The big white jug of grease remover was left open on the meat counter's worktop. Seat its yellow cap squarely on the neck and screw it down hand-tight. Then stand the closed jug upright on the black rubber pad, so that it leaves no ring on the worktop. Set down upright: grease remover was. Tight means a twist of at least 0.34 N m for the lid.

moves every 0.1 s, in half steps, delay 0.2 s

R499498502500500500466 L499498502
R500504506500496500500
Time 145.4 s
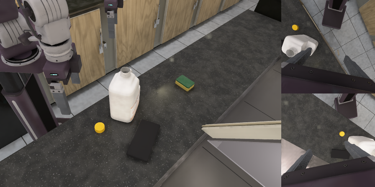C548 R459614351500600500501500600110e415536396 L480621458500600500502500600110e427540491

R499514511500490500500
R501530520500478500500
R506550530500464500500
R508566539500450498500
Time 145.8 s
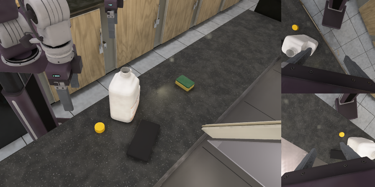C548 R459617352500600500496500600076e415536396 L480621458500600500502500600110e427540491

R509578545500442498500
R510584549500440500500
R510584549500440500500
R510584549500438498500
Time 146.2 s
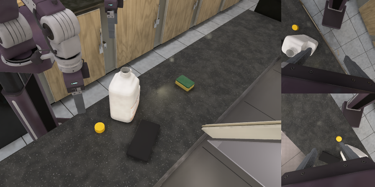C548 R462632360500600500461500592076e417536397 L480621458500600500502500600110e427540491

R510584549500438498500
R510584549500440498500
R510584547500440498500
R510586547500440498500
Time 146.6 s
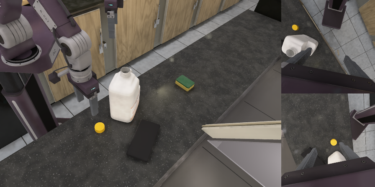C548 R464650370499600500425500566076e423539397 L480621458500600500502500600110e427540491

R509590545500440500500
R508594539502444500500
R506598533501450498500
R504594524500458498500
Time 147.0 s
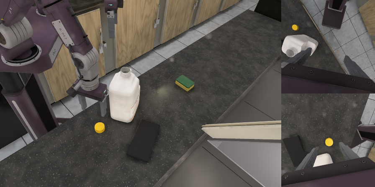C548 R466669379499600500404499528076e434546395 L480621458500600500502500600110e427540491

R502586516500468498500
R501568510500478498500
R499544504500488498500
R499522502500494498500
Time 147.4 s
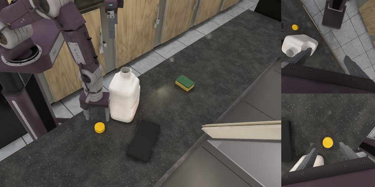C548 R467689383499600500400499500076e446559393 L480621458500600500502500600110e427540491

hold
hold
hold
hold
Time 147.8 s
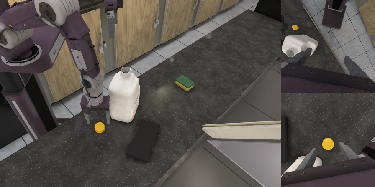C548 R468693383500600500400500496076e449565392 L480621458500600500502500600110e427540491

hold
R497496503
hold
hold
R499498502
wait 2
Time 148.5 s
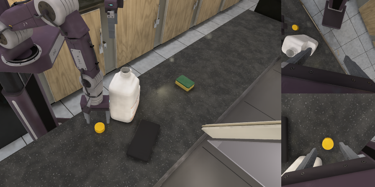C548 R467693384500600500400500496076e449564392 L480621458500600500502500600110e427540491

R499504502
R499512502
R499524502
R499536502
R499544502
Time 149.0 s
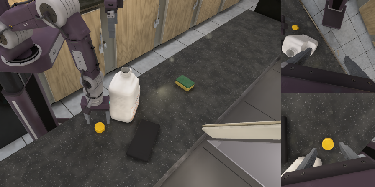C548 R467695384500600500400500496076e450565392 L480621458500600500502500600110e427540491

R499542502
R498534500
R498526500500500500460
R499514502500500498460
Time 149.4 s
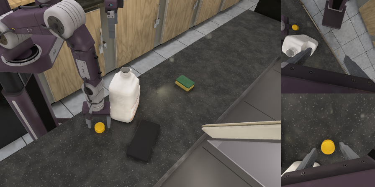C548 R468704384500600500400500496076e453573390 L480621458500600500502500600110e427540491

R499504502500500498460
R499498502500500500460
R499498502500500500490 L497500503500500500460
R499492502500500500490 L496502501499496502460
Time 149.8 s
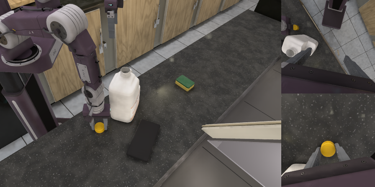C548 R468707384500600500400500496047e455576390 L480621458500600500502500600110e427540491

R499480502500500500490 L493506496499492504460
R499456502 L489514490499482511500
R499430502500498500500 L483524482498472517500
R501408506500492500500 L479532476497464521500
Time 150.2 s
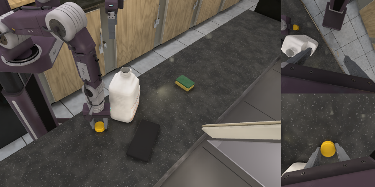C548 R468704384500600500400500496047e454575390 L480622457497600500497500600110e428541491

R504396509500484500500 L476536471494458524460
R507390513500476502500 L475538467492454527460
R510390516500470502500 L477538467490454525460
R511390520500466502500 L478538464486454524470
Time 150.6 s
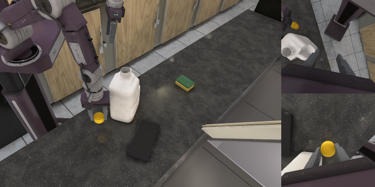C548 R469685385501600500401501488047e447560394 L476629452482598494470500595044e434546487

R513390519500466500500 L478538464484454525500
R515390519500466500500 L478538464483454523500
R516392521500464502500 L480536464481452521500
R519400526500464502500 L480536462478452518500
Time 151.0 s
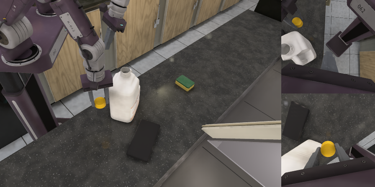C548 R472663388501600499406501465047e435545401 L472638444468592478441499581000e440551487

R524408531502464501500 L482536461475454517500
R530420536502462501500 L484536463475454515500
R533432539500462502500 L488534462475454515500
R536444542500462500500 L488534462474452513500
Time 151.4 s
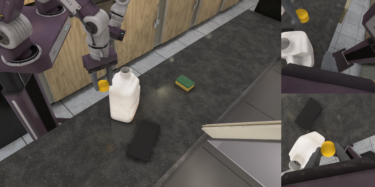C548 R476643393500600500418500442047e426538407 L468646435468582453417500556000e442552489

R541452545502462500500 L488534462473452509500
R544460551502462500500 L489534464472452505500
R544470553500462500500 L489534466472454505500
R544480553500464500500 L490536468472454503500
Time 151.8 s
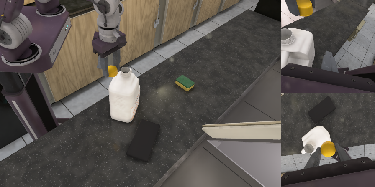C548 R484631402500600500437500422047e426537411 L466653426481569430403499526000e444554489

R543488549502468500500 L492536467471454499500
R535492539502476500500 L494534470472454497500
R521496526501484498500 L495530474476458496500
R510498514501492498500 L496524483482466494500
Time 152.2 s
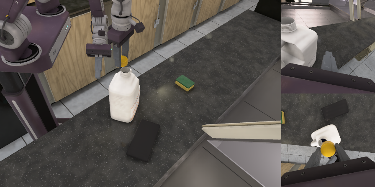C548 R494628412499600499458499409047e432541415 L465661419505553415400499493000e448561484

R502498508 L495516489488478495500
R499498504500498500500 L495508495493488496500
R499498504
hold
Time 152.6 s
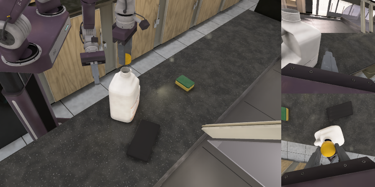C548 R496628415500600500463500407047e434542416 L464665415524543413404500473000e449572474

hold
hold
hold
hold
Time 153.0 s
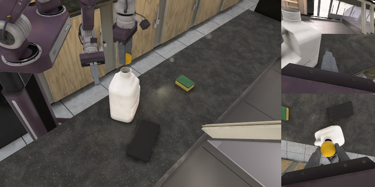C548 R496628415500600500463500407047e434542416 L464666415526542413404500472000e449573473

L496498501
R496498501 L497496503
L497496503
hold
hold
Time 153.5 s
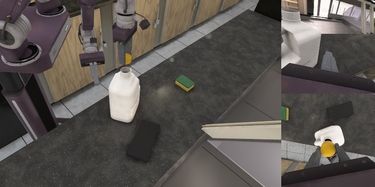C548 R496628415500600500463500407047e434542416 L464665415526542413404500472000e449573473

R499506502 L503500497
R499518502 L512502491
R499532502 L517504487
R499540502 L517504487
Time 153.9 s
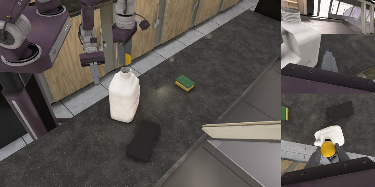C548 R496629415500600500463500407047e434542416 L465665414526542413404500472000e449573473

R499538502 L517504487
R497530503 L517504487
R497522503 L517504487
R497516503 L515504488
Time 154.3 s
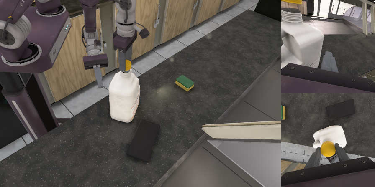C548 R496637415500600500463500407047e437544416 L469667411525542413404500472000e449574472

R497512503 L514502490
R499510502 L513502493
R499506502 L507500496
hold
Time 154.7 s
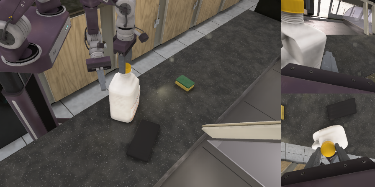C548 R496640415500600500463500407047e438545416 L473668408525542413404500472000e449576472

hold
hold
R496504501 L502500500
R498512500 L505500497
R498516500500506500500 L507500494
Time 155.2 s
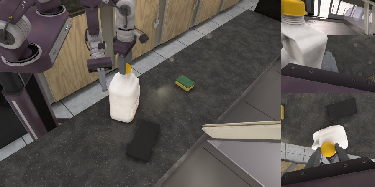C548 R496641415500600500463500407047e438545416 L473668408526542413404500472000e449576472

R499512502500514500500 L507500494
R499506502500532500500 L505500497
R499502502500550500500 L503500497
R499502502500572500500 L504500499
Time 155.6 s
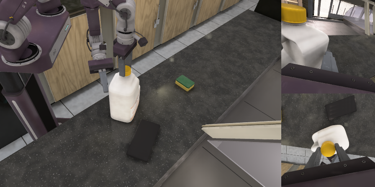C548 R496644415500600500457500410047e439546416 L475668406526542413404500472000e449577472

R499502502500590500500 L502500500
R499502502500604500500 L500500500
R499502502500612500500
R499502502500616500500
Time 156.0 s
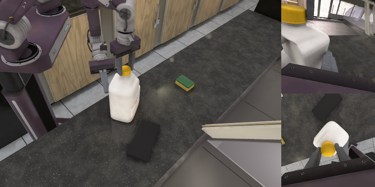C548 R496644415500600500416500446047e439546416 L476668406526542413404500472000e450577472

R499502502500616500500
R498502500500616500500
R498502500500616500500
R498502500500618500500
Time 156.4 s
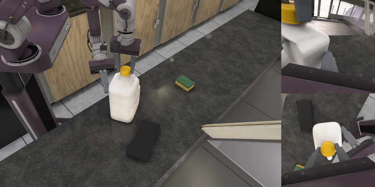C548 R496644415500600500403500524047e440546416 L476668406526542413404500472000e450577472

R498502500500618500500
R498502500500616500500
R496502501500616500500
R496504501500618500500
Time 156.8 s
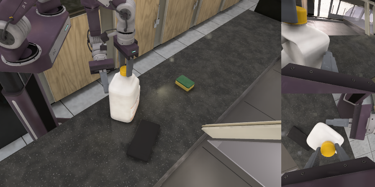C548 R496644415500600500453500588047e440546416 L476668406526542413404500472000e450577472

R496504501500618500500
R496504501500616500500
R496504501500616500500
R496504501500616500500
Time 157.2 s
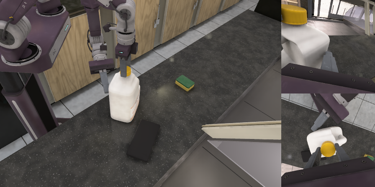C548 R496644415500600500534500594047e440546416 L476668406526542413404500472000e450577472

R496504501500616500500
R497504503500610500500
R497504503500600500500
R497502503500586500500
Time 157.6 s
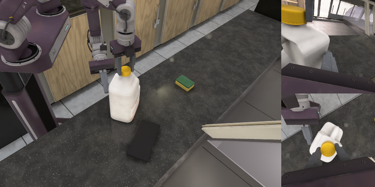C548 R496644415500600500592500539047e440546416 L476668406526542413404500472000e450577472

R497502503500574500500
R497502503500564500500
R497502503500554500500
R497502503500538500500
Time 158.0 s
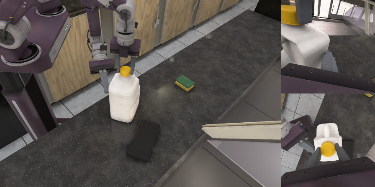C548 R496645415500600500598500482047e440547416 L476669406526542413404500472000e450577472

R499498502500494500500 L498498500
R499498502500482500500
hold
L497498503
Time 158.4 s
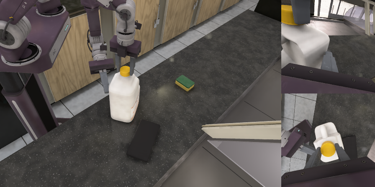C548 R496645415500600500596500471047e440547416 L476669406526542413404500472000e450577472

hold
R496498501500500500521 L497498503
L491496506
R497500503 L481494515
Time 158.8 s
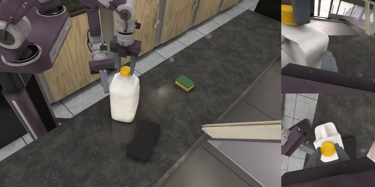C548 R496645415500600500596500472047e440546416 L476669406526542413404500472000e450577472

R497506503504506499500 L464490528
R499510504509518496500 L448486540
R499508504518534491500 L437486553
R501500504526546487500 L433488562
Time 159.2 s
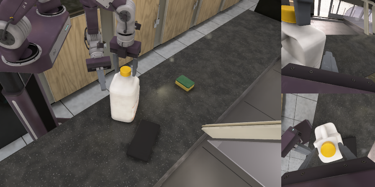C548 R496646415501600502595500468068e440546416 L471667410526542413404500472000e449576472

R500498502527552483500 L440492563
R500496502524552481500 L450496556
R499496502519540485500 L465498542
R499498502512526489500 L478498528
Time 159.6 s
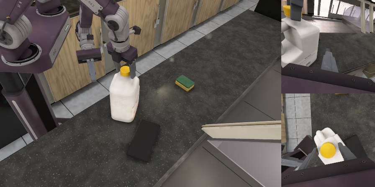C548 R497646415513598517579500439068e436544412 L458665422526542413404500471000e450574474

R500498502505512495500 L489500515
hold
hold
R497498503500500500500 L498498500
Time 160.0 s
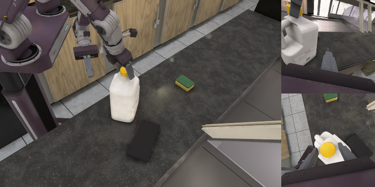C548 R497646415523595521568500427068e432541410 L455665427526542413404500472000e453576477

hold
R497498503500500500460
R498498500500500500460
R498498500500500500460
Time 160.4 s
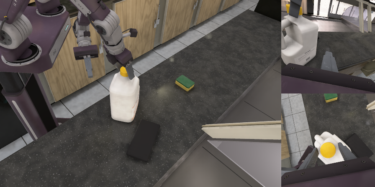C548 R497646416522595521568500427068e432541410 L455665427526542413404500472000e453576477

R498498500500500500490
R498498500500500500490
R498498500500500498490
R498494500
R499486502
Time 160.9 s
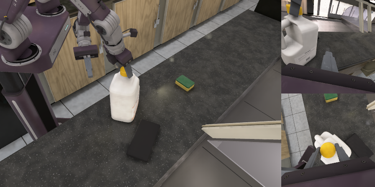C548 R497646416522595521568500427046e432541410 L455665427526542413404500472000e453576477

R498468500
R498444499
R506432484500502500500
R518428458500504500500
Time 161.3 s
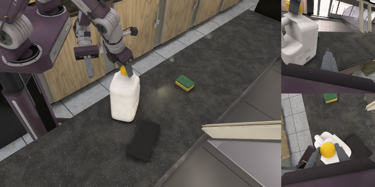C548 R497643415523595521568500427046e431541410 L455665427526542413404500472000e453576477

R533446434500506498500
R543472419497508497500
R547490416497508497500
R545492418500508498500
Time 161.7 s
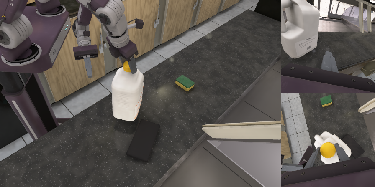C548 R502632406522595521566501425046e430540408 L454665427526542413404500472000e453576477

R540492424500508498500
R535490429499508496500
R534490431497508497500
R535490433498508499500
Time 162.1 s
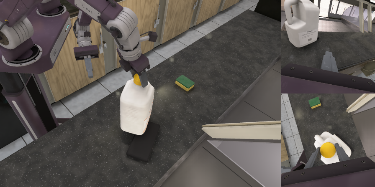C548 R512633388523595520562501421046e438548399 L455665426526542413404500472000e453576477

R530500441500506498500
R525514454500506498500
R515522471
R504522491
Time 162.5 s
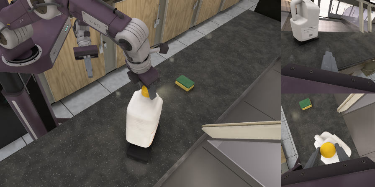C548 R520634375524595518558501419046e445559392 L455665427526542413404500472000e453576477

R497518503
R493510506
R495502505
hold
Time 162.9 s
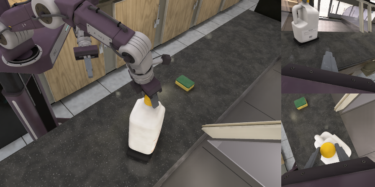C548 R522640372525595518557500418046e448564389 L455665427526542413404500472000e453576477

R496496501
hold
hold
R497502503500500500534
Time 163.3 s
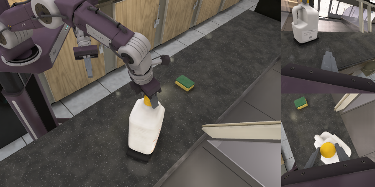C548 R522641372525595518557500418046e448565389 L455665427526542413404500472000e453576477

R497498503
R494486500
R489470499
R475444500498500500500
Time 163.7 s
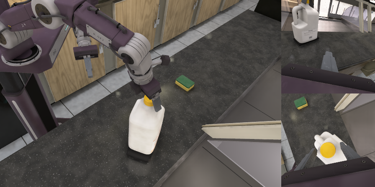C548 R521641372525595518557500418080e448565389 L455665427526542413404500472000e453576477

R462422504497500503500
R449416511495500505500
R443422519496500507500
R451442519498500507500
